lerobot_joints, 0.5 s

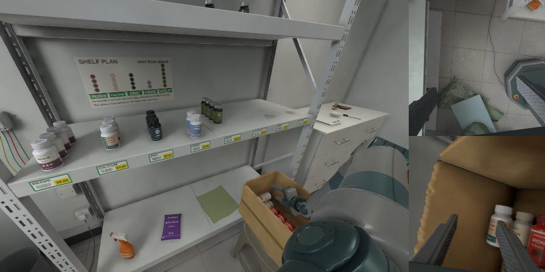R joints 34 93 -111 95 128 49 -115, 336 -800 390, 73 -44 -52, -54 8 -84, 63. L joints -19 146 19 48 138 -115 -11, 503 549 1105, 0 0 -100, 0 -100 0, 128. Torso joints 603. Base. Head -40 28. Camera 123 -60 1107, 68 -57 -46, -64 -77 0
{"right_j1.pos": 34.4, "right_j2.pos": 92.7, "right_j3.pos": -110.8, "right_j4.pos": 95.3, "right_j5.pos": 127.8, "right_j6.pos": 49.3, "right_j7.pos": -114.5, "right_grip.pos": 49, "left_j1.pos": -19.0, "left_j2.pos": 145.8, "left_j3.pos": 19.0, "left_j4.pos": 47.8, "left_j5.pos": 137.8, "left_j6.pos": -115.2, "left_j7.pos": -11.2, "left_grip.pos": 100, "t1.pos": 602.9, "forward.pos": 0.0, "left.pos": 0.0, "turn_left.pos": 0.0, "pan.pos": -40.1, "tilt.pos": 27.5}

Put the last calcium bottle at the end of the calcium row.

{"right_j1.pos": 33.8, "right_j2.pos": 91.4, "right_j3.pos": -110.6, "right_j4.pos": 94.0, "right_j5.pos": 133.1, "right_j6.pos": 47.2, "right_j7.pos": -114.5, "right_grip.pos": 49, "left_j1.pos": -18.9, "left_j2.pos": 145.8, "left_j3.pos": 19.0, "left_j4.pos": 47.8, "left_j5.pos": 137.8, "left_j6.pos": -115.2, "left_j7.pos": -11.2, "left_grip.pos": 100, "t1.pos": 602.9, "forward.pos": -0.1, "left.pos": -0.1, "turn_left.pos": 0.0, "pan.pos": -40.1, "tilt.pos": 27.5}
